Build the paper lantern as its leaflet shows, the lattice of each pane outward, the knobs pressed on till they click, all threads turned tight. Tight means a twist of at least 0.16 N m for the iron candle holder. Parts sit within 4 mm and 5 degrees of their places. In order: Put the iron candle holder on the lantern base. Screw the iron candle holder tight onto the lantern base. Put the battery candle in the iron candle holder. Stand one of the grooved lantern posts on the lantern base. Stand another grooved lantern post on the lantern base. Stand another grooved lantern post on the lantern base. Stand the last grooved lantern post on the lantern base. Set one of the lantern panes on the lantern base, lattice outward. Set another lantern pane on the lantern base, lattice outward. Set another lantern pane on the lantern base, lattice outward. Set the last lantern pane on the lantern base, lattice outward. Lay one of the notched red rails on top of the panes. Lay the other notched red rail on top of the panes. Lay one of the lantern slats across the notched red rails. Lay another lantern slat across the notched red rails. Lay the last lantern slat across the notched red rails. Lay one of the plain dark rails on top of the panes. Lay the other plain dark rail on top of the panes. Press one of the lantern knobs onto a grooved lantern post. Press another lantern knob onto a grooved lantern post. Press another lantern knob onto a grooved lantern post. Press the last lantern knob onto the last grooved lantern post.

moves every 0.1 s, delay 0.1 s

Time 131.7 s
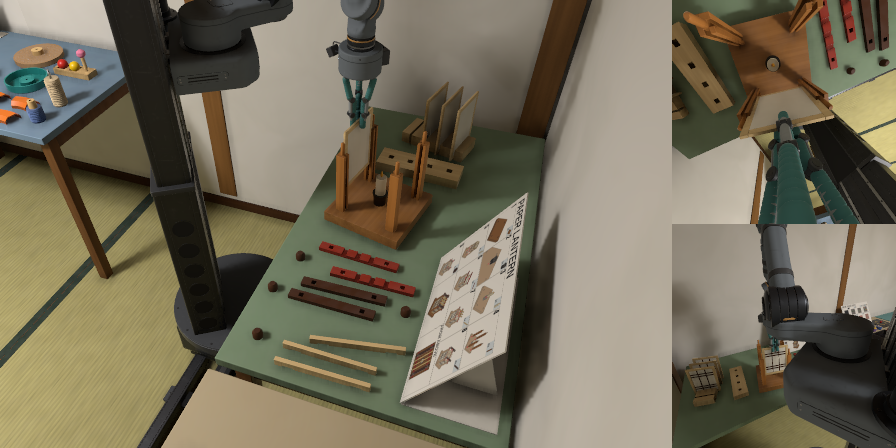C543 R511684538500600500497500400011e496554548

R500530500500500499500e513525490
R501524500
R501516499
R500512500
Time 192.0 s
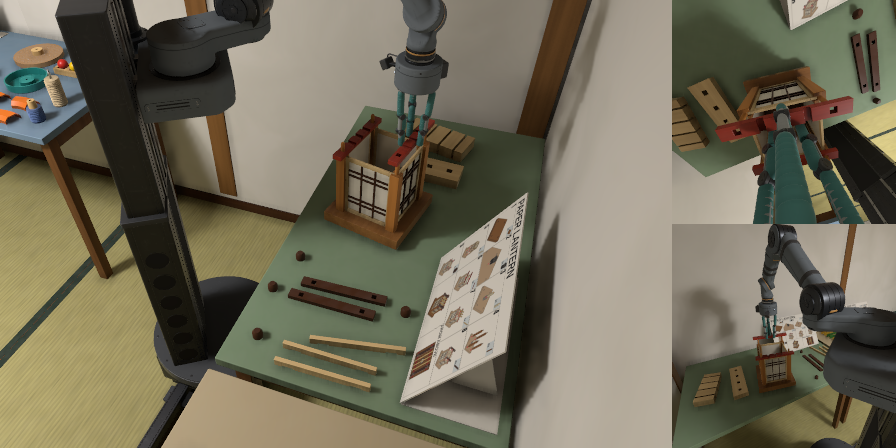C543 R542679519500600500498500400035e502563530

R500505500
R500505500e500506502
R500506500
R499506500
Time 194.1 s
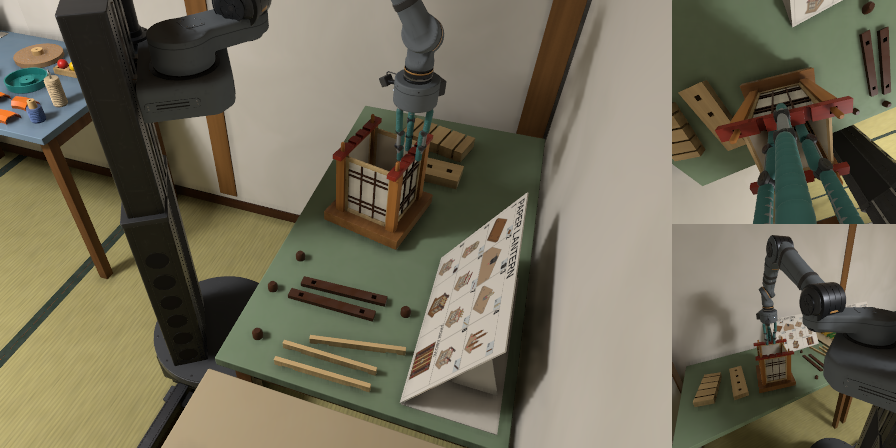C543 R542690519500600500497500400035e505571530

hold
hold
hold
hold
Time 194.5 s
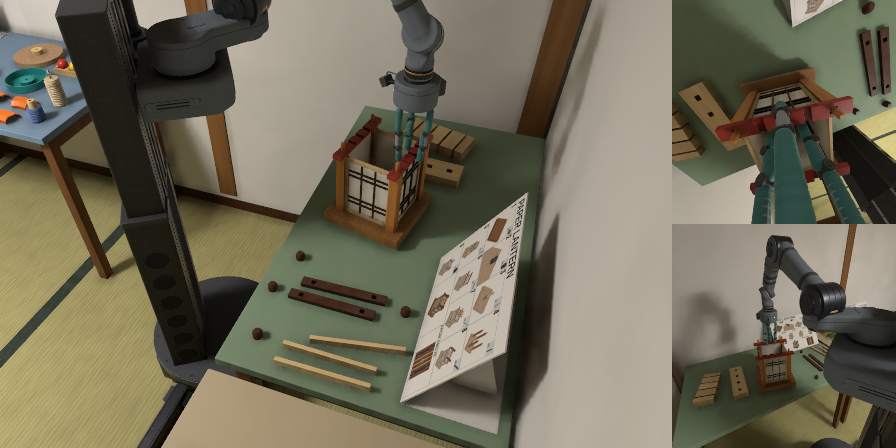C543 R542690519500600500497500400046e505571530

hold
R500488499
R499475496500501500497
R496466483500507500500
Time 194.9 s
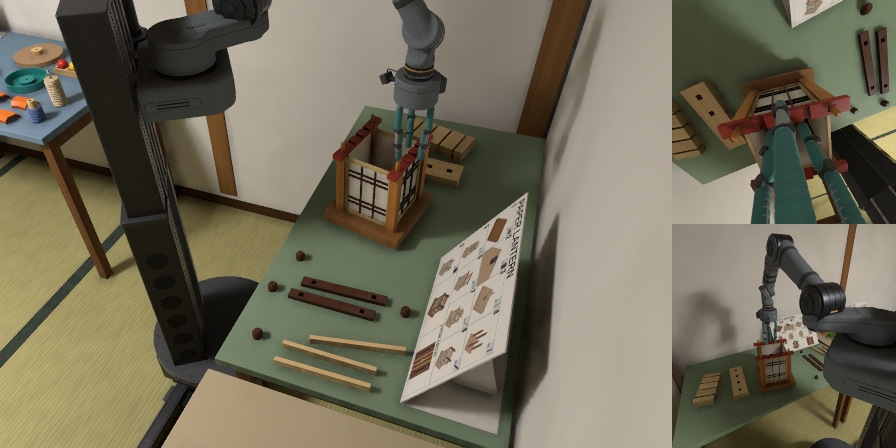C543 R542685518501600500496500400046e503567530

R492465468500513500495
R489474451500519501500
R486489440501523501500
R485504436501523501500
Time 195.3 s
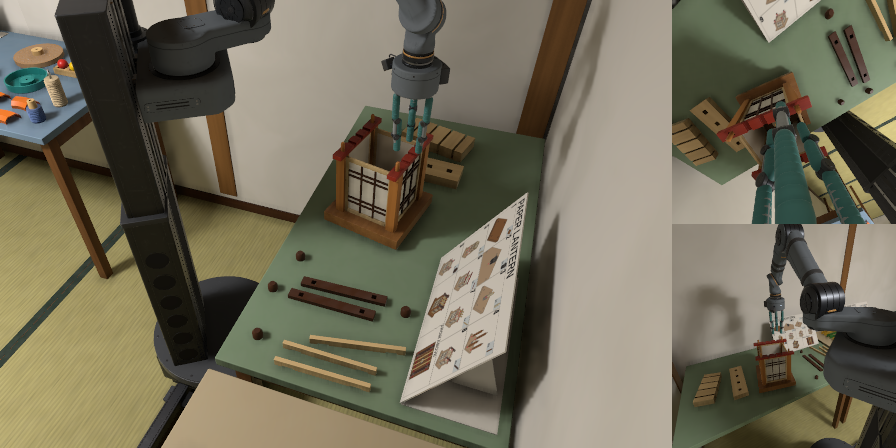C543 R538674499500600500471500404041e498561519

R484515438500520500495
R484525442499516500500
R483531445499514500497
R483535446499513500500
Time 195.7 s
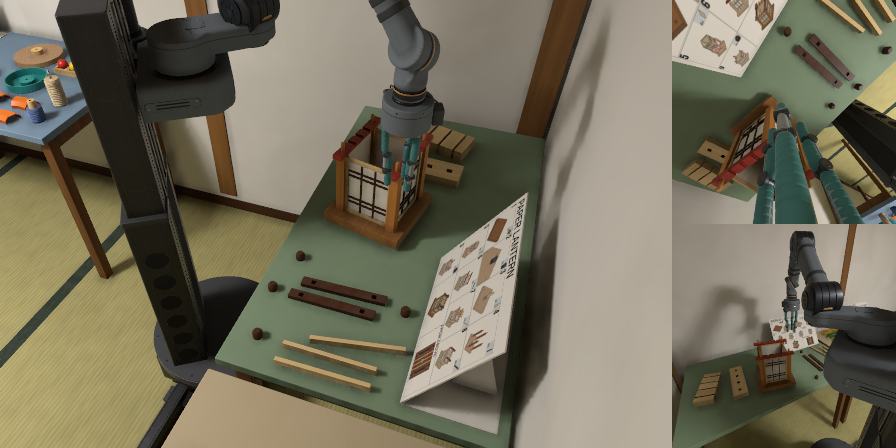C543 R531683474500600500447500415035e498568500

R483536447500513500500
R483536448500515500500
R482535447499516499496
R481535447498517499500
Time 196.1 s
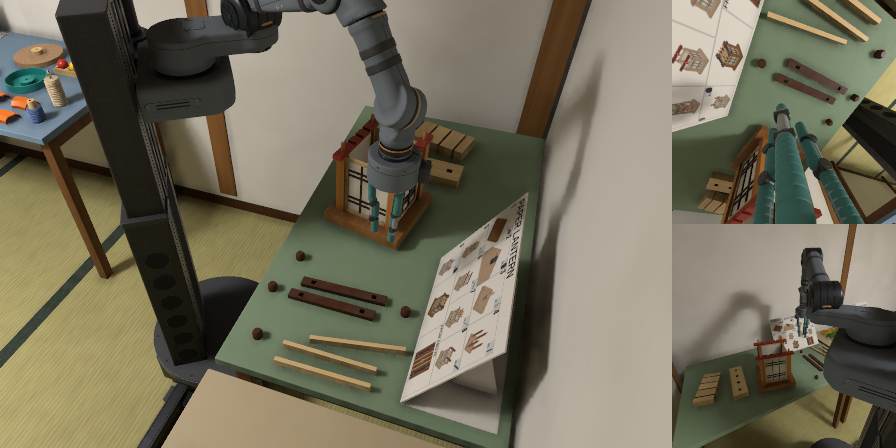C543 R523699451499600501430500429031e497581481

R481535448499518500500
R482536448499518500500
R482538449499518499500
R484542455499517499500
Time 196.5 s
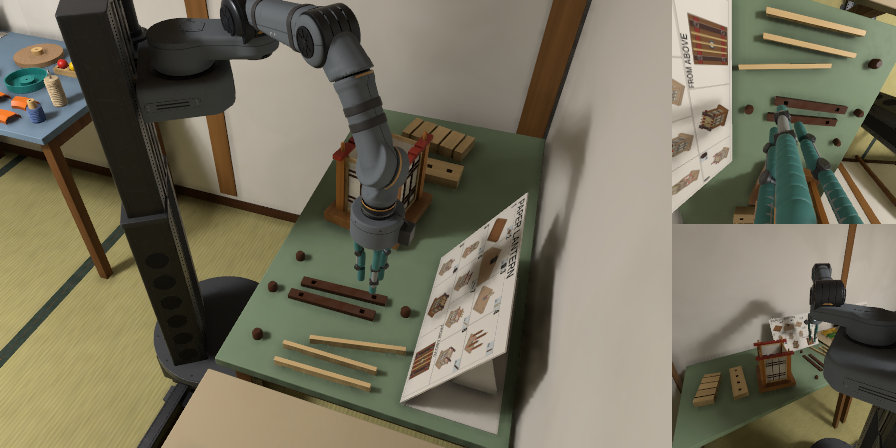C543 R515715429499600501413500450031e493598463

R486545462499514499500
R493541476498508499500
R498532490498503499500
R502518499
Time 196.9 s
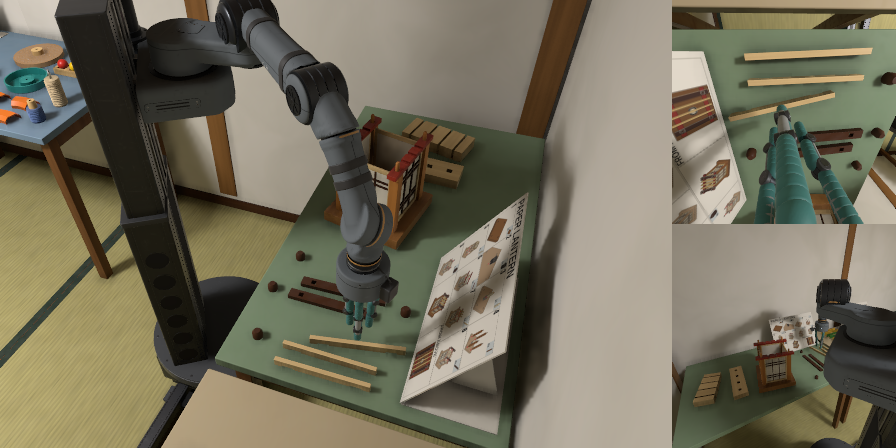C543 R510732418499600501407500463031e490615453

hold
R501500500
hold
R500501500
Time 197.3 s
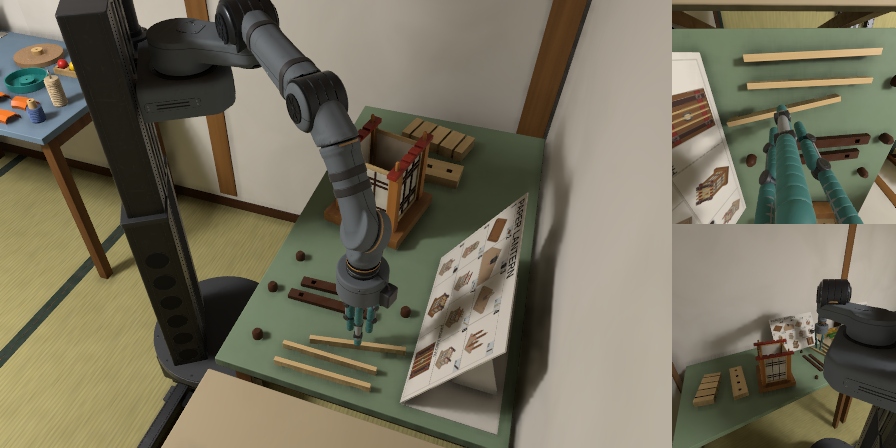C543 R510733418500600500407500463031e489616454

R500509500500501500500
R499518500
R499521499
R500519499
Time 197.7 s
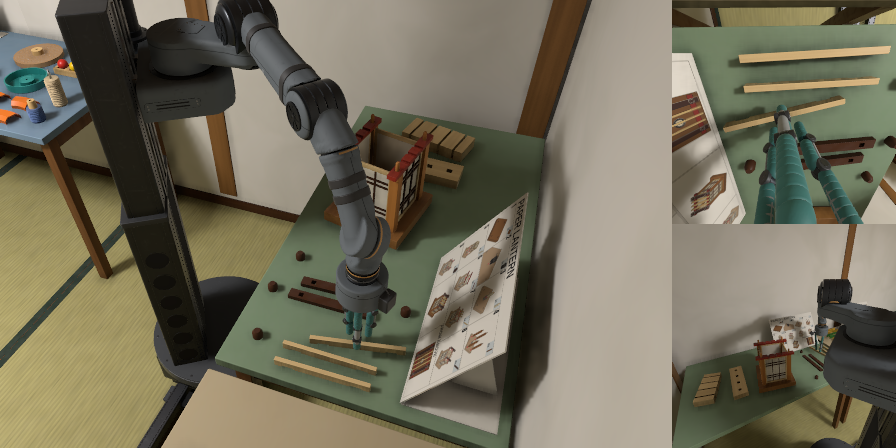C543 R510739418500600500407500463031e489622453

R500513500
R500508500
hold
hold
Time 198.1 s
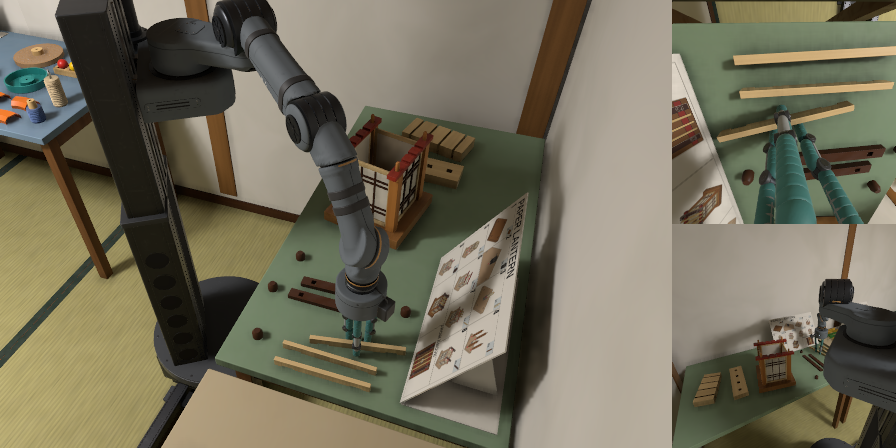C543 R510743418500600500407500463031e489626453

hold
R500500500500500500469
hold
hold
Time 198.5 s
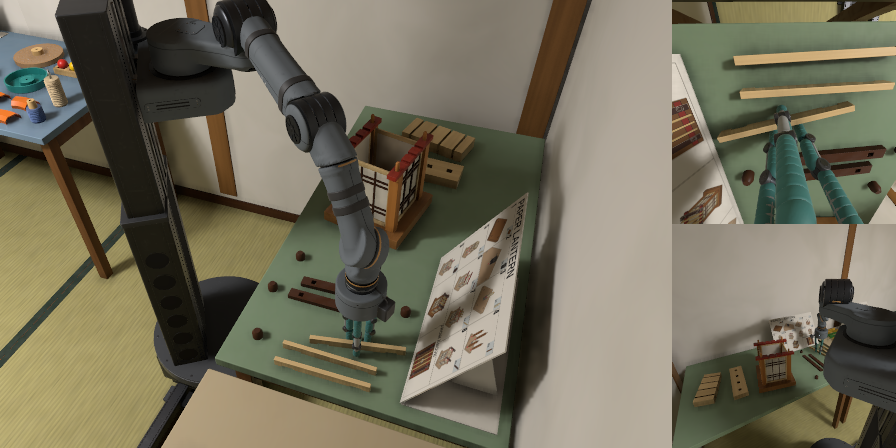C543 R510743418500600500407500463024e489626453

hold
hold
hold
hold
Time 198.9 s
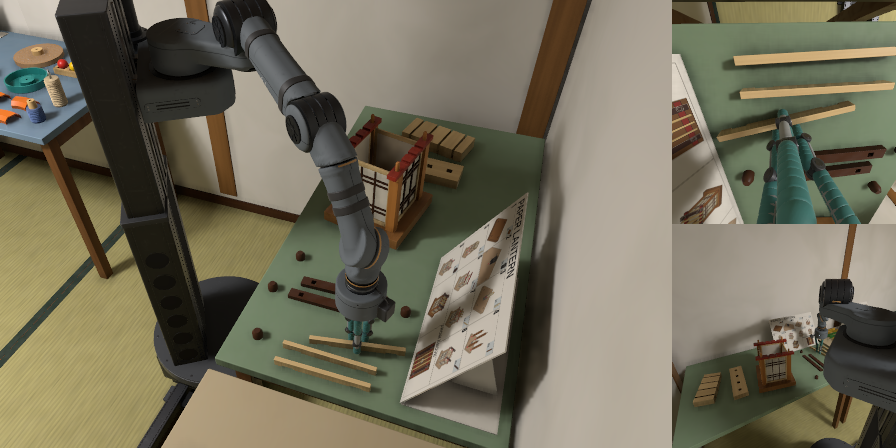C543 R510743418500600500407500463017e489626453

hold
hold
hold
R499489503e500489506
R498477509500501500500
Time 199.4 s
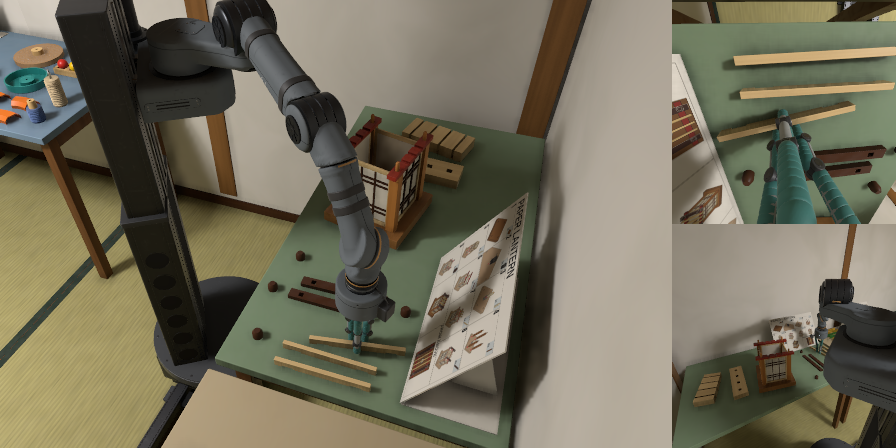C543 R510743418500600500407500463016e489625453

R496469520500502500500
R492467532500503500500
R489467542500504501500
R489466549501505501500
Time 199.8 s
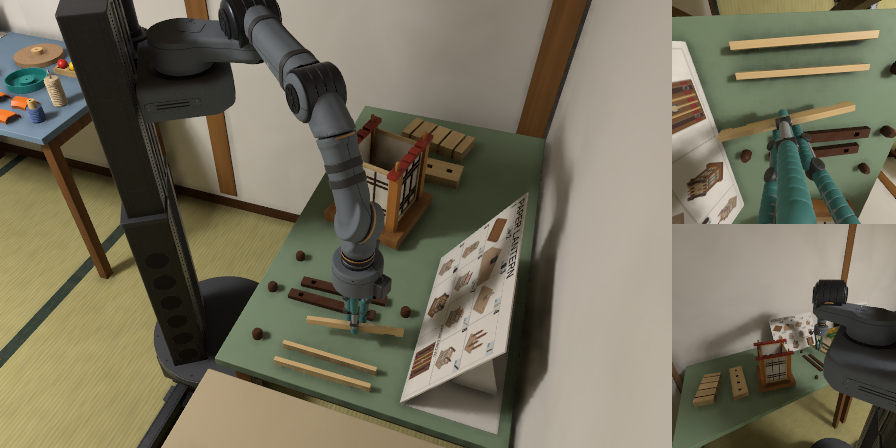C543 R508730428502600499406501467016e489607463

R492466551501506502500
R496465551501506502500
R501464551502506501500
R505462550502506501500
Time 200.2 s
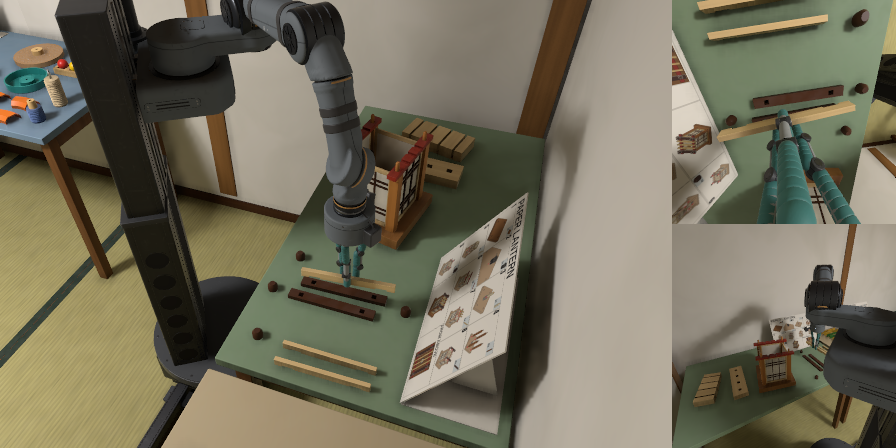C543 R505715449501600498403501475016e488588479

R508461549501507501500
R511460548501507501500
R514460547501507501500
R517460546501507501500
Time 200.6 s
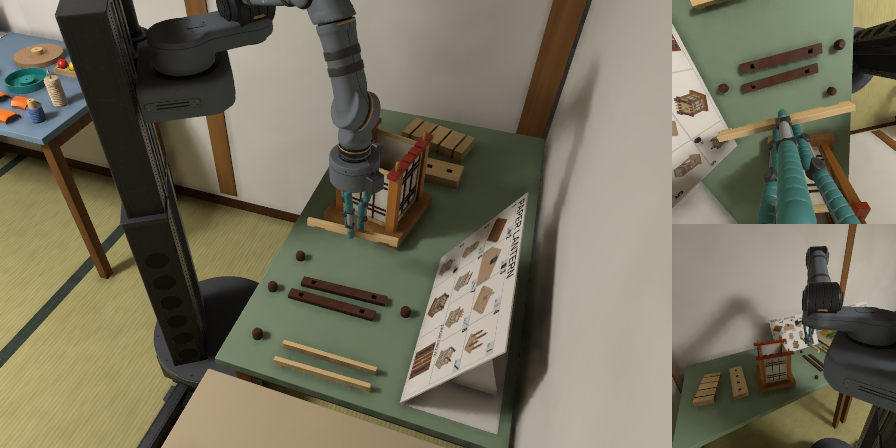C543 R509698470501600499401501485016e488572498

R518462547501506501500
R518463548501506501500
R519467549501506501500
R520471551501506500500
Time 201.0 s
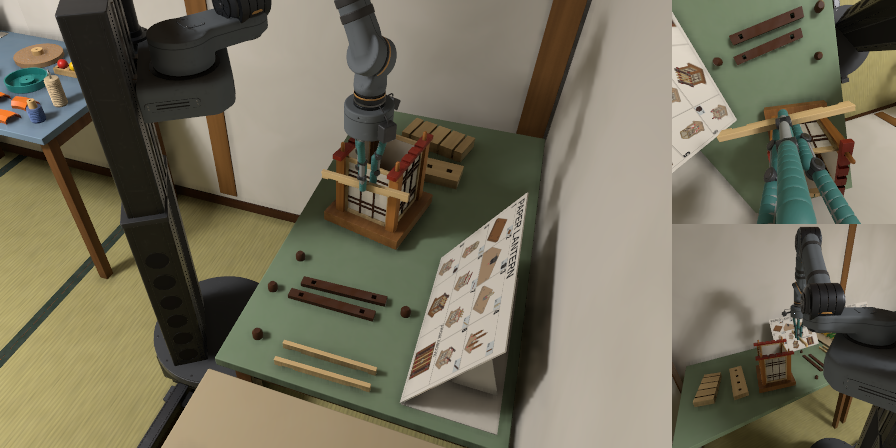C543 R516681489501600499400501494016e487560516

R520477554501505500500
R520483556501504500500
R521492557
R521502558500502500500
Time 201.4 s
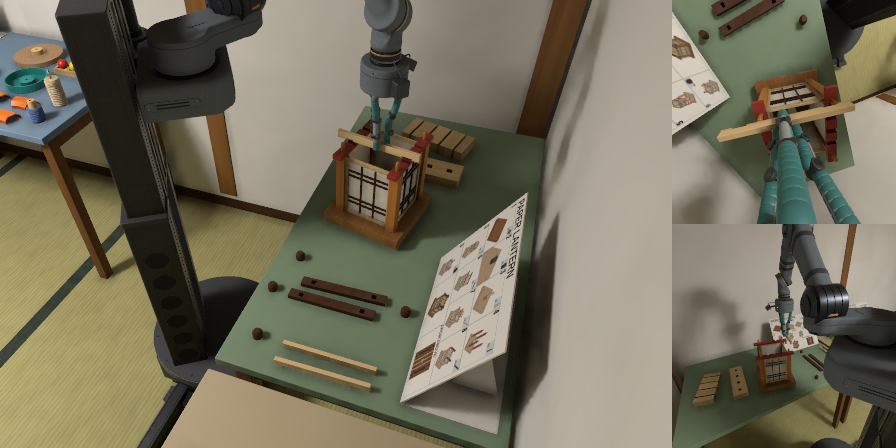C543 R525672512500600499400500501016e487557533

R519513555
R517520548
R511525530
R504525512e508518506
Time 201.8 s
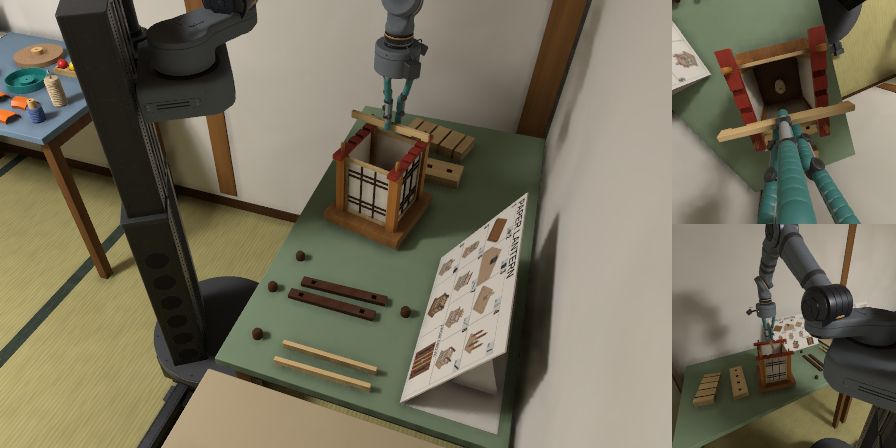C543 R533678535499600499400499503016e493563544

R501516501
hold
hold
hold
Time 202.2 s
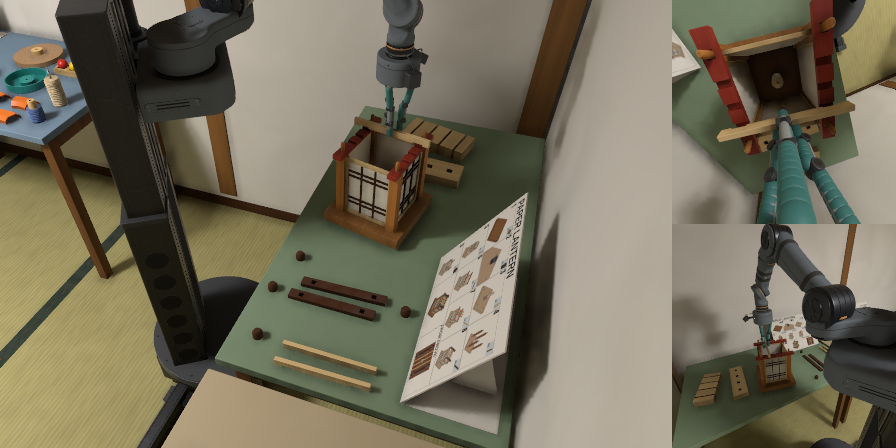C543 R533684536500600500400500503016e494566544

hold
R500502500
R500504501
R501506501
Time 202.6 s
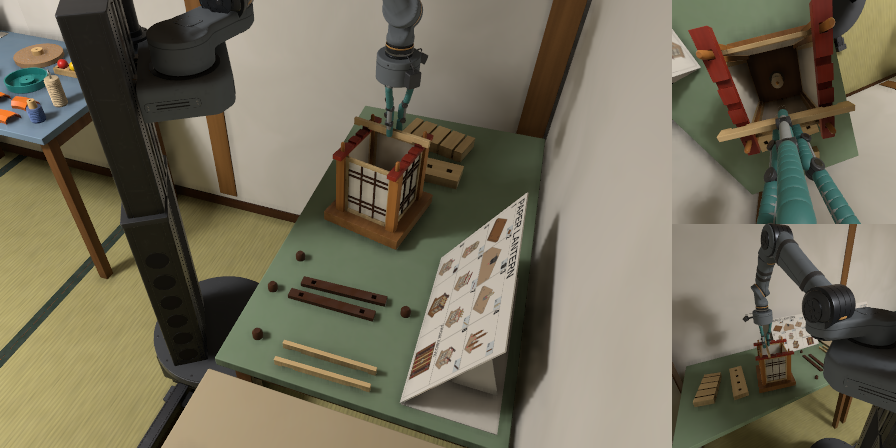C543 R533685536500600499400500503016e495566544

R501506500
R501505500
R500505500
R500505500
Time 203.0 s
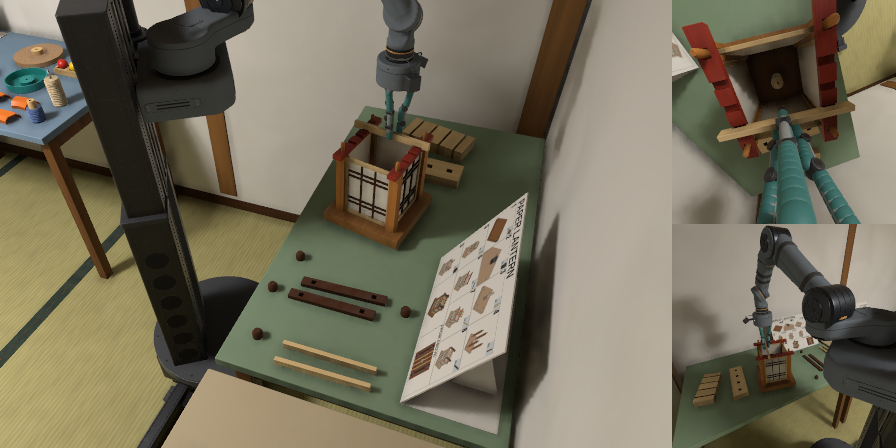C543 R533687536500600499400500503016e496568544

R500505500
R500503500
hold
hold
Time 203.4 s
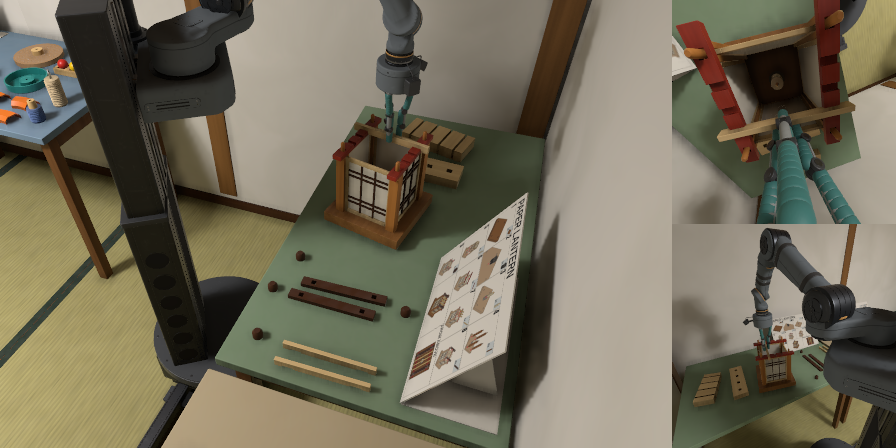C543 R533689536500600500400500503016e496569544

R500500500500500500512
hold
hold
hold
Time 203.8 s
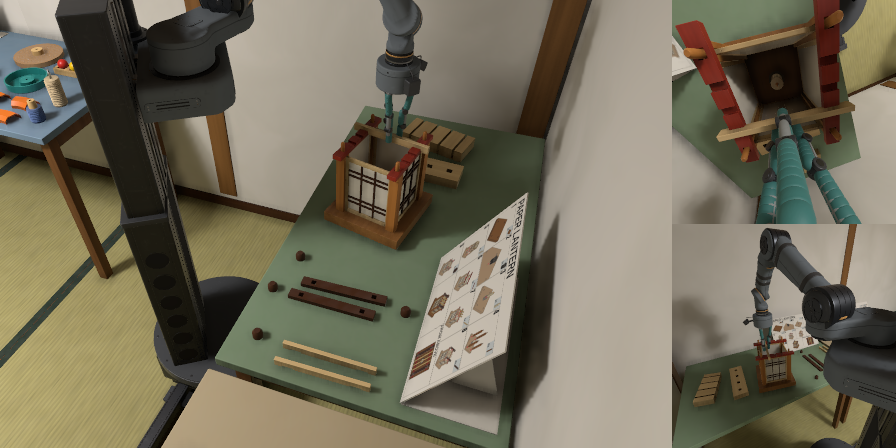C543 R533689536500600500400500503028e496569544

hold
hold
R500489500
R499478497
R493473485500499500500
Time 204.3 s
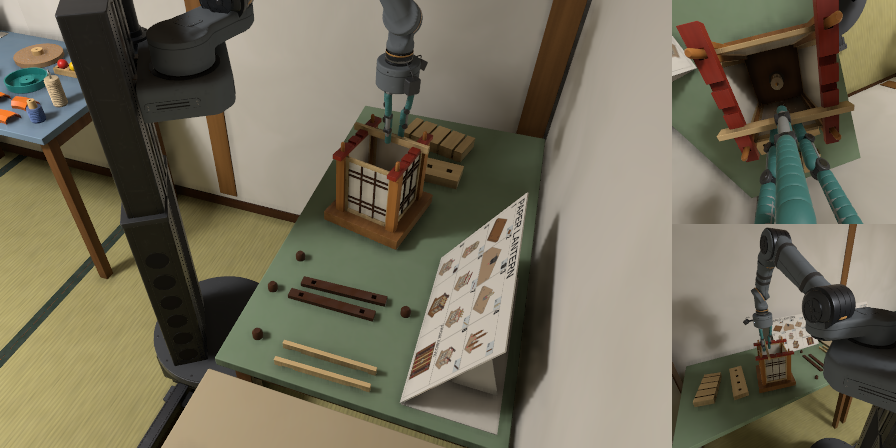C543 R533685536500600499400500503028e494566544

R486476471
R480486456500498500500
R476497447500497501500
R475504443501496501500
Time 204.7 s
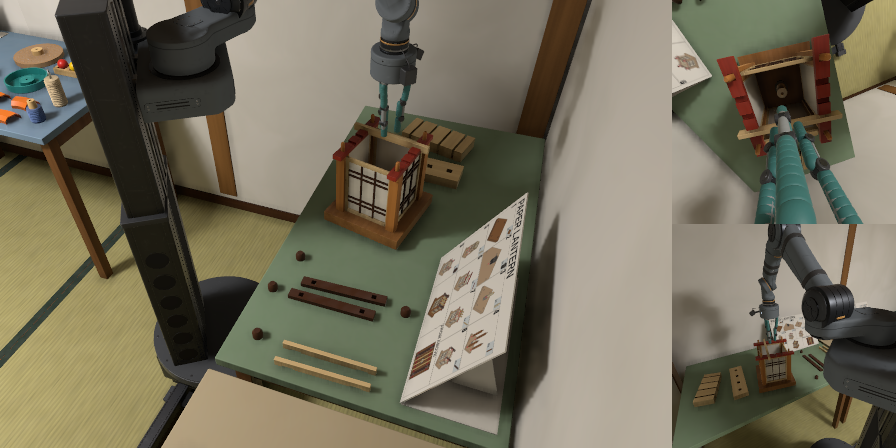C543 R527677522501600499400501500028e488559534

R476508443500496501500
R476512442500496500500
R478514442500496500500
R481517442500496501500
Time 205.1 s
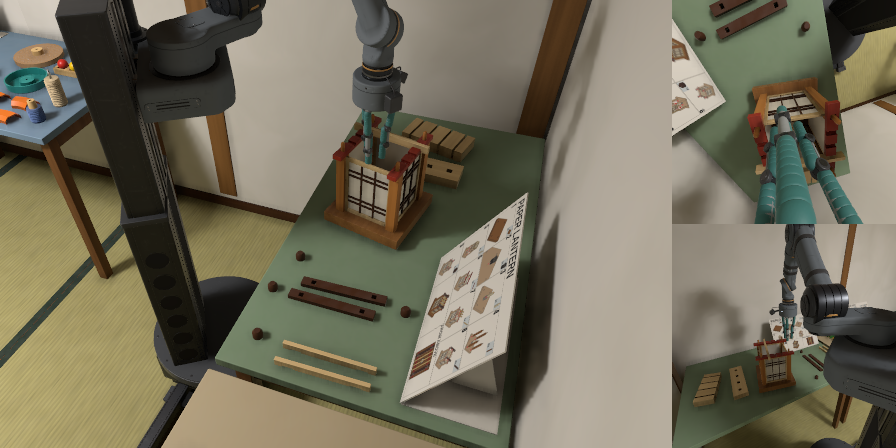C543 R516681497501600501400501494028e487561516

R484520443499496501500
R487524443499495500500
R489526444499495500500
R489527444499496500500e499530458
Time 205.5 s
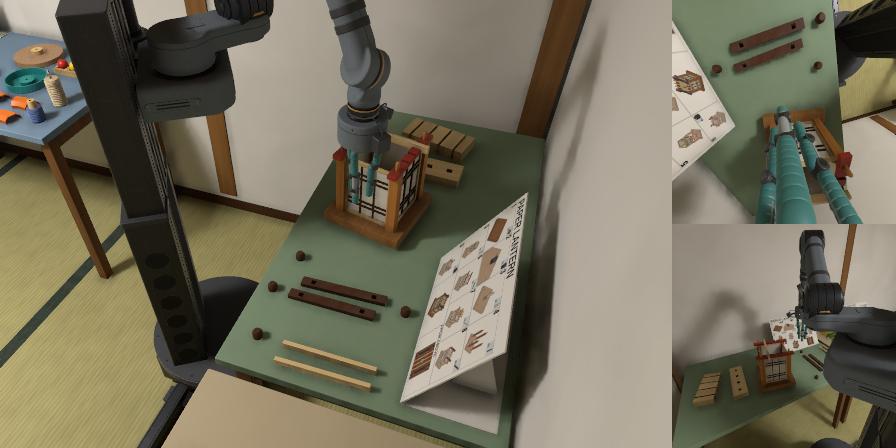C543 R510691473500600501401500487028e487570496

R490527445499497499503e497531458
R489528445499498499500
R488528445499498499500
R488529445
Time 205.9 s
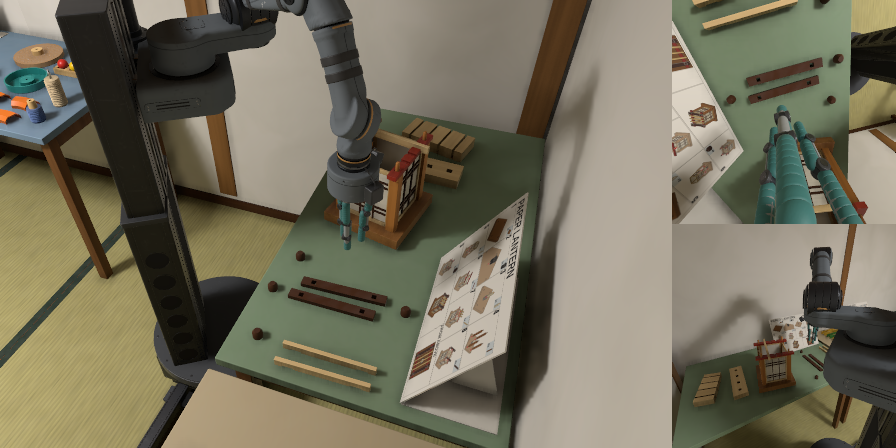C543 R505703449500600501402500483031e486583477

R488529445499499499500
R488530446
R488531447
R489534450499499499500
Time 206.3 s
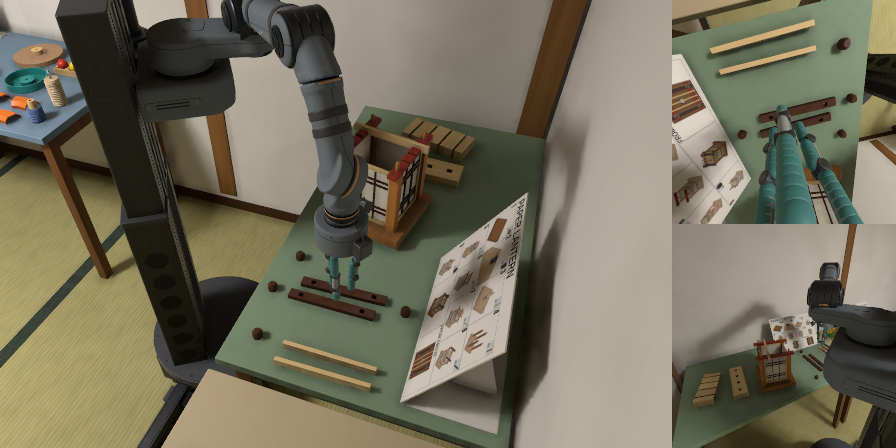C543 R499716426500600501402500481031e483599458

R491537457
R495535473
R499528489
R502515499
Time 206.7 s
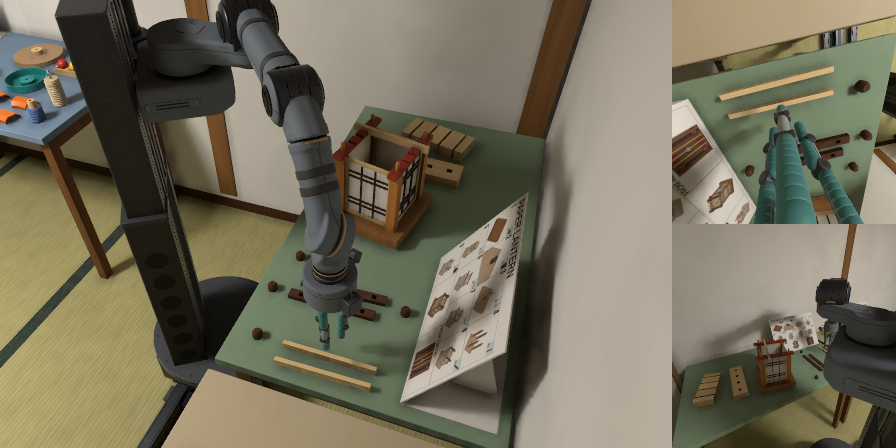C543 R495731411500600502402500480031e479615447

R502505501
hold
hold
R501509499499500501500
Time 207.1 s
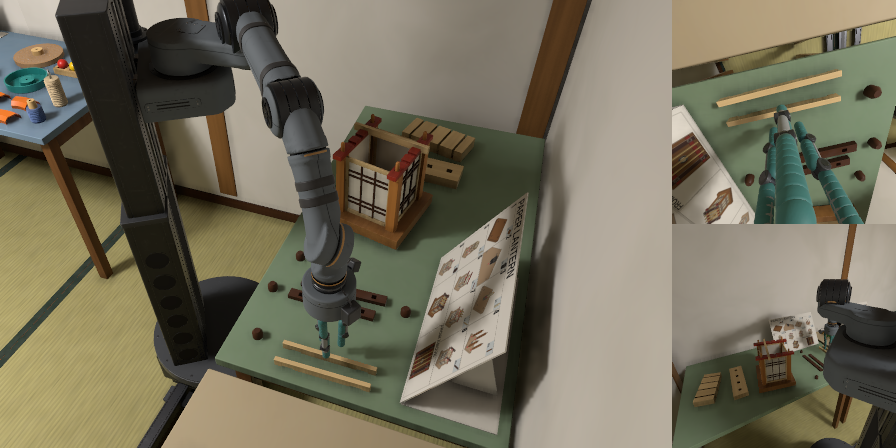C543 R495733411501600500402501480031e480616448

R500518500
R500522500
R500519499
R500513499
